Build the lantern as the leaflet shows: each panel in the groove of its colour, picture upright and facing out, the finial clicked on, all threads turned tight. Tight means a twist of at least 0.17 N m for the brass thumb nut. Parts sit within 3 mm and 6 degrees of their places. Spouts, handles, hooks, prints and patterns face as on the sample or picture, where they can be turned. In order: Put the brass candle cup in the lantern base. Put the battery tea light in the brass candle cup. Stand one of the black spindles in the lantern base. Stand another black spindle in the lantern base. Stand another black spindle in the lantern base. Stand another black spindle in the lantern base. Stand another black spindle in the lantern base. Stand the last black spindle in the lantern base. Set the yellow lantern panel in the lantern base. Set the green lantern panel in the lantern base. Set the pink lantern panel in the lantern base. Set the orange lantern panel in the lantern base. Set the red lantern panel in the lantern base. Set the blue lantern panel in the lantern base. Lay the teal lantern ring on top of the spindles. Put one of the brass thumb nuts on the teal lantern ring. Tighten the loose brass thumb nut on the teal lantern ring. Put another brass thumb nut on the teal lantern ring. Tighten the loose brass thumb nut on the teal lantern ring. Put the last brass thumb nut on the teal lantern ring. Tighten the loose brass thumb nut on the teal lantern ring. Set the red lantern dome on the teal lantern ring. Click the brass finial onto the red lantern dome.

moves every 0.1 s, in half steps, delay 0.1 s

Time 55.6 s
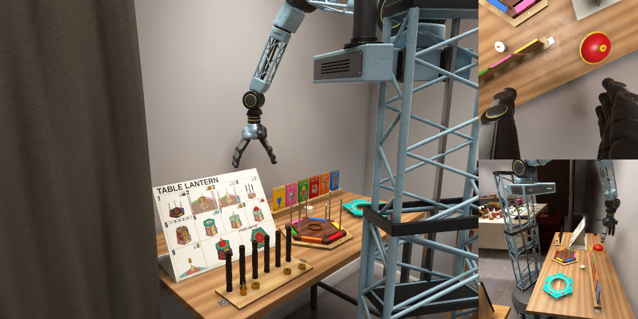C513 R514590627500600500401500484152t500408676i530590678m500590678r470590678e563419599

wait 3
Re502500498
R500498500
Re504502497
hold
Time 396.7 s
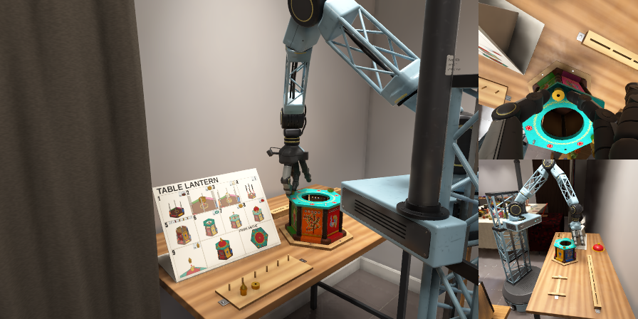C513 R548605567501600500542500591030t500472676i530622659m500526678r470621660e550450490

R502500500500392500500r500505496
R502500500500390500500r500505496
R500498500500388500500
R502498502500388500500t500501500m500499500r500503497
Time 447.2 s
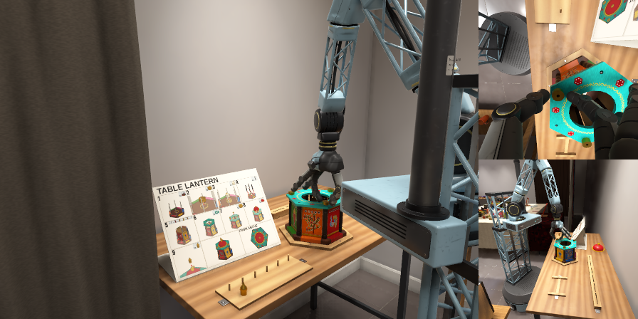C513 R573604535500600500430500571031t500472676i530624657m500526678r470620661e581430487

R502500500500380500500r500504496
R500500498500380500500e538496519
R500500500500382500500r500503497
R500500500500382500500
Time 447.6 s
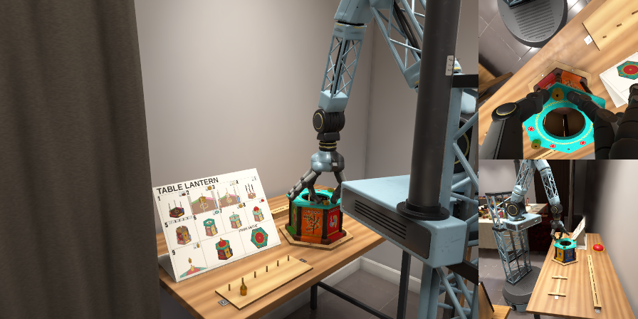C513 R573605535500600500400500495031t500472676i530625657m500526678r470621661e589429491

R500498500500382500500
R502500500500382500500r500503497
R500500500500382500500r500503497
R500500500498382500500e536502521
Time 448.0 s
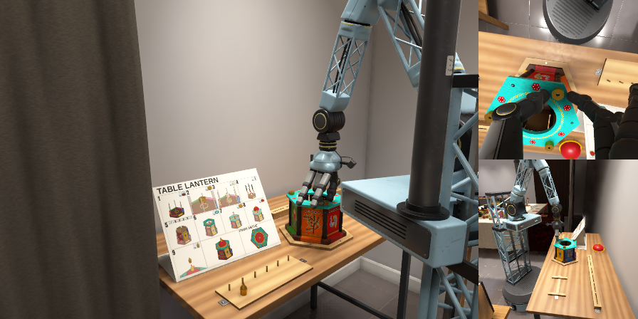C513 R573605535500600501436501423031t500472676i530625657m500526678r470619662e597429495

R500500500500382500500t500504500m500497500r500506494
R500502500500382500500t500506500m500493500
R500504500500404500500m500490500
R502502502500444500500t500506500m500495500
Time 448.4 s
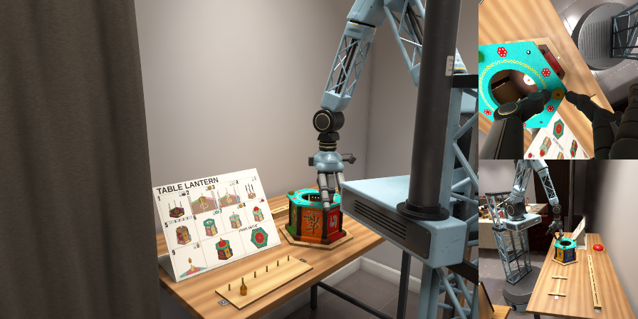C513 R573605535500600500513500401024t500475676i530625657m500522678r470619662e604430500

R500502500500504500500t500505500m500500499
R500502500500566500500t500502499i500499501m500495498r500505495
R500502500500606500500t500504498i500495504m500490497r500503497
R500500498500620500500t500507497i500493506m500486496r500498501
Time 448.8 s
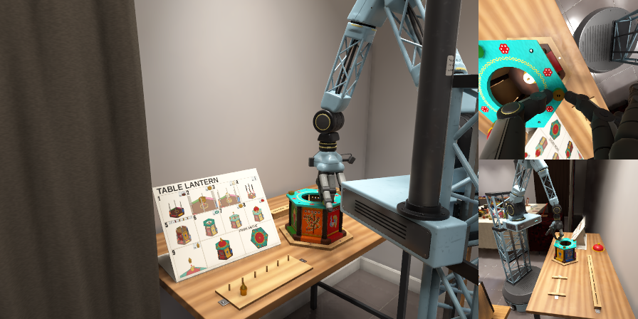C513 R573605536500600500499500400020t500478676i530624657m500521678r470619662e605430501

R500500500500620500500i500492506r500495504e457496476
R500500500500620500500t500508497i500492506r500495504
R500500500500620500500i500492506r500496503
R500500500500620500500i500492505
